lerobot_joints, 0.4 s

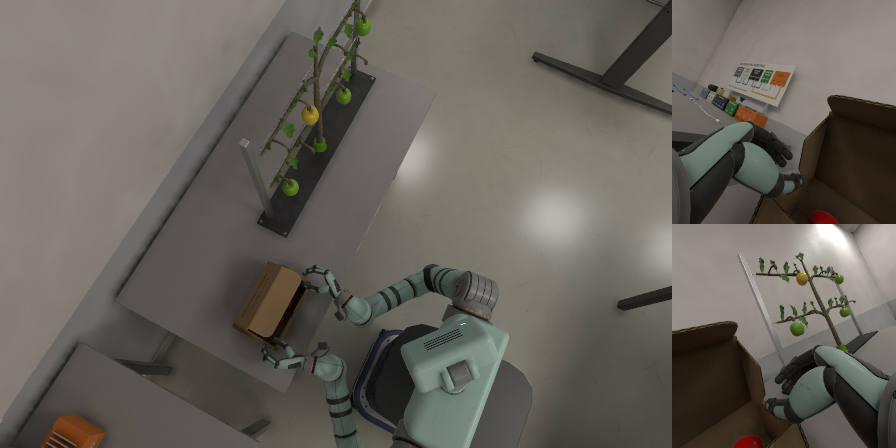R joints 24 19 -42 114 -38 -83 164, 537 -106 114, 92 34 -20, 39 -87 31, 20, tips 13 23 104, 18 56 105, 3 56 105. L joints 22 18 -38 113 -42 -77 164, 543 119 112, 92 -35 -17, -38 -87 -30, 20, tips 13 -23 105, 17 -56 105, 4 -56 105. Torso joints 178. Base. Camera 329 134 1576, 13 -29 -95, -89 -45 1
{"right_j1.pos": 24.1, "right_j2.pos": 19.4, "right_j3.pos": -41.9, "right_j4.pos": 114.1, "right_j5.pos": -38.4, "right_j6.pos": -83.3, "right_j7.pos": 164.1, "right_grip.pos": 25, "right_thumb_x.pos": 12.6, "right_thumb_y.pos": 23.2, "right_thumb_z.pos": 104.2, "right_index_x.pos": 17.7, "right_index_y.pos": 56.0, "right_index_z.pos": 105.4, "right_middle_x.pos": 3.2, "right_middle_y.pos": 55.8, "right_middle_z.pos": 105.0, "left_j1.pos": 21.8, "left_j2.pos": 18.4, "left_j3.pos": -38.3, "left_j4.pos": 113.2, "left_j5.pos": -42.3, "left_j6.pos": -77.3, "left_j7.pos": 163.7, "left_grip.pos": 25, "left_thumb_x.pos": 13.3, "left_thumb_y.pos": -23.2, "left_thumb_z.pos": 104.6, "left_index_x.pos": 17.3, "left_index_y.pos": -56.2, "left_index_z.pos": 104.8, "left_middle_x.pos": 3.6, "left_middle_y.pos": -56.0, "left_middle_z.pos": 105.2, "t1.pos": 178.4, "forward.pos": 0.0, "left.pos": 0.0, "turn_left.pos": 0.0}

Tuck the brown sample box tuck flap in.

{"right_j1.pos": 20.8, "right_j2.pos": 32.4, "right_j3.pos": -29.9, "right_j4.pos": 130.0, "right_j5.pos": -5.8, "right_j6.pos": -77.4, "right_j7.pos": 136.0, "right_grip.pos": 31, "right_thumb_x.pos": 12.6, "right_thumb_y.pos": 19.2, "right_thumb_z.pos": 104.2, "right_index_x.pos": 17.7, "right_index_y.pos": 58.9, "right_index_z.pos": 105.4, "right_middle_x.pos": 3.2, "right_middle_y.pos": 58.8, "right_middle_z.pos": 105.0, "left_j1.pos": 18.4, "left_j2.pos": 29.2, "left_j3.pos": -31.2, "left_j4.pos": 126.1, "left_j5.pos": -18.4, "left_j6.pos": -72.9, "left_j7.pos": 143.3, "left_grip.pos": 31, "left_thumb_x.pos": 12.3, "left_thumb_y.pos": -19.2, "left_thumb_z.pos": 104.6, "left_index_x.pos": 17.3, "left_index_y.pos": -59.1, "left_index_z.pos": 105.8, "left_middle_x.pos": 3.6, "left_middle_y.pos": -59.0, "left_middle_z.pos": 105.2, "t1.pos": 178.4, "forward.pos": 0.0, "left.pos": 0.1, "turn_left.pos": 0.0}
